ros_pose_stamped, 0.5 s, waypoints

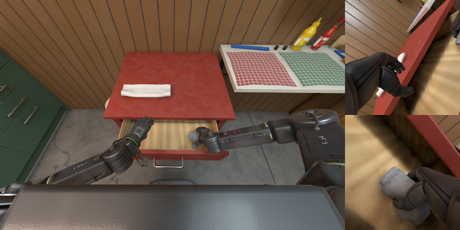R 399 -150 676, 0 0 -100, 100 8 0, 34, tips 13 17 104, 18 65 106, 3 61 105, -11 64 102, -23 65 92. L 373 110 837, 47 -1 -88, -79 44 -43, 44, tips 12 -11 105, 17 -67 106, 3 -67 105, -11 -68 102, -23 -70 92. Base. Head 0 57. Camera 123 0 1346, 54 0 -84, 0 -100 0
right_pose: {position: {x: 0.3994, y: -0.1504, z: 0.6760}, orientation: {x: 0.680, y: 0.733, z: -0.001, w: 0.001}}
right_gripper: {position: 0.0337}
right_thumb: {thumb_x: 0.0127, thumb_y: 0.0166, thumb_z: 0.1042}
right_index: {index_x: 0.0179, index_y: 0.0654, index_z: 0.1057}
right_middle: {middle_x: 0.0034, middle_y: 0.0605, middle_z: 0.1049}
right_ring: {ring_x: -0.0105, ring_y: 0.0641, ring_z: 0.1020}
right_little: {little_x: -0.0232, little_y: 0.0654, little_z: 0.0918}
left_pose: {position: {x: 0.3729, y: 0.1100, z: 0.8370}, orientation: {x: -0.514, y: 0.823, z: -0.133, w: 0.202}}
left_gripper: {position: 0.0436}
left_thumb: {thumb_x: 0.0124, thumb_y: -0.0110, thumb_z: 0.1045}
left_index: {index_x: 0.0173, index_y: -0.0670, index_z: 0.1055}
left_middle: {middle_x: 0.0033, middle_y: -0.0675, middle_z: 0.1053}
left_ring: {ring_x: -0.0106, ring_y: -0.0679, ring_z: 0.1023}
left_little: {little_x: -0.0233, little_y: -0.0696, little_z: 0.0916}
base: {forward: 0.0000, left: 0.0000, turn_left: 0.000}
head: {pan: 0.002, tilt: 0.999}

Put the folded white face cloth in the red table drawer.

right_pose: {position: {x: 0.3989, y: -0.1504, z: 0.6769}, orientation: {x: 0.680, y: 0.733, z: 0.000, w: 0.001}}
right_gripper: {position: 0.0453}
right_thumb: {thumb_x: 0.0126, thumb_y: 0.0109, thumb_z: 0.1046}
right_index: {index_x: 0.0177, index_y: 0.0677, index_z: 0.1054}
right_middle: {middle_x: 0.0034, middle_y: 0.0681, middle_z: 0.1053}
right_ring: {ring_x: -0.0105, ring_y: 0.0680, ring_z: 0.1019}
right_little: {little_x: -0.0233, little_y: 0.0701, little_z: 0.0918}
left_pose: {position: {x: 0.3740, y: 0.1105, z: 0.8382}, orientation: {x: -0.513, y: 0.823, z: -0.134, w: 0.202}}
left_gripper: {position: 0.0438}
left_thumb: {thumb_x: 0.0125, thumb_y: -0.0106, thumb_z: 0.1045}
left_index: {index_x: 0.0173, index_y: -0.0672, index_z: 0.1055}
left_ring: {ring_x: -0.0106, ring_y: -0.0681, ring_z: 0.1023}
left_little: {little_x: -0.0232, little_y: -0.0698, little_z: 0.0916}
base: {forward: -0.0001, left: 0.0000, turn_left: 0.000}
head: {pan: 0.003, tilt: 1.000}
